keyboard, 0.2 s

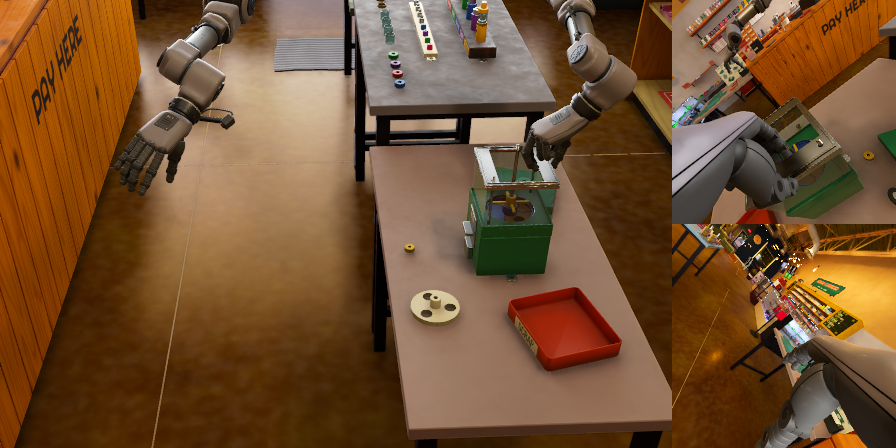R -361 895 1396, -36 90 -24, -35 -37 -86, 96, tips 15 -12 123, 26 105 124, 5 106 125, -16 106 122, -40 102 103. L 431 938 1528, 0 100 0, 100 0 4, 24, tips 14 -27 124, 22 -66 125, 5 -67 125, -11 -40 59, -27 -38 54. Base. Camera 1179, 0 58 81, 100 1 0

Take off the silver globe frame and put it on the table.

L> x15 ring 0 -1 -1 little 0 -1 -2
